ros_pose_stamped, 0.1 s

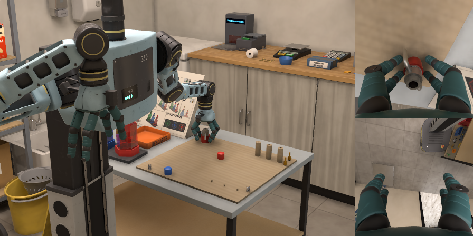R 241 -339 431, 0 0 -100, 0 100 0, 112, tips 19 -66 131, 19 66 131, -19 66 131, -19 -66 131. L -10 712 29, 0 0 -100, -100 -7 0, 42, tips 19 29 131, 19 -29 131, -19 -29 131, -19 29 131. Base. Camera 880 -1137 839, -46 82 -33, 88 48 -1
right_pose: {position: {x: 0.2408, y: -0.3391, z: 0.4307}, orientation: {x: 0.000, y: -1.000, z: 0.000, w: 0.000}}
right_gripper: {position: 0.1117}
right_thumb: {thumb_x: 0.0186, thumb_y: -0.0659, thumb_z: 0.1311}
right_index: {index_x: 0.0186, index_y: 0.0657, index_z: 0.1312}
right_middle: {middle_x: -0.0186, middle_y: 0.0657, middle_z: 0.1312}
right_ring: {ring_x: -0.0186, ring_y: -0.0657, ring_z: 0.1312}
left_pose: {position: {x: -0.0097, y: 0.7124, z: 0.0294}, orientation: {x: -0.732, y: 0.681, z: -0.003, w: 0.000}}
left_gripper: {position: 0.0424}
left_thumb: {thumb_x: 0.0186, thumb_y: 0.0294, thumb_z: 0.1311}
left_index: {index_x: 0.0186, index_y: -0.0292, index_z: 0.1311}
left_middle: {middle_x: -0.0186, middle_y: -0.0293, middle_z: 0.1309}
left_ring: {ring_x: -0.0186, ring_y: 0.0292, ring_z: 0.1312}
base: {forward: 0.0000, left: 0.0000, turn_left: 0.000}

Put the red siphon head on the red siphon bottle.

right_pose: {position: {x: 0.2406, y: -0.3391, z: 0.4308}, orientation: {x: 0.000, y: -1.000, z: 0.000, w: 0.000}}
left_pose: {position: {x: -0.0096, y: 0.7126, z: 0.0295}, orientation: {x: -0.732, y: 0.681, z: -0.003, w: 0.001}}
left_gripper: {position: 0.0360}
left_thumb: {thumb_x: 0.0186, thumb_y: 0.0244, thumb_z: 0.1311}
left_index: {index_x: 0.0186, index_y: -0.0242, index_z: 0.1311}
left_middle: {middle_x: -0.0186, middle_y: -0.0243, middle_z: 0.1309}
left_ring: {ring_x: -0.0186, ring_y: 0.0242, ring_z: 0.1312}
base: {forward: 0.0001, left: 0.0001, turn_left: 0.000}
